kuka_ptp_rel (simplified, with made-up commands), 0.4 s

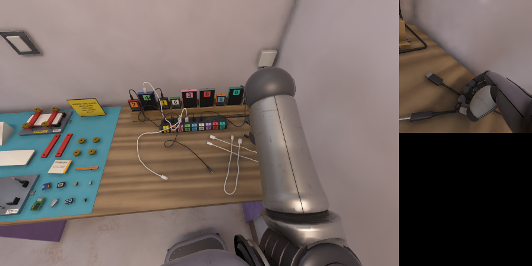R joints 114 9 -22 103 52 21 32, 464 -415 851, 34 -1 -94, -4 -100 0, 1, tips 15 29 91, 15 47 92, 6 37 56, -8 35 51. Torso joints 818. Base. Head -15 53. Camera 123 -21 1483, 58 -15 -80, -26 -97 0

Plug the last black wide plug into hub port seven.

PTP_REL {A1 -0.01, A2 -0.01, A3 0.04, A4 0.05, A5 0.00, A6 0.05, A7 0.03}
GRIP(25.9)
SET_thumb({thumb_x -0.5, thumb_y -7.8, thumb_z -1.7})
SET_index({index_x -0.6, index_y 8.4, index_z -1.4})
SET_middle({middle_x 0.0, middle_y -0.5, middle_z 6.0})
SET_ring({ring_x 0.0, ring_y -1.3, ring_z 2.5})
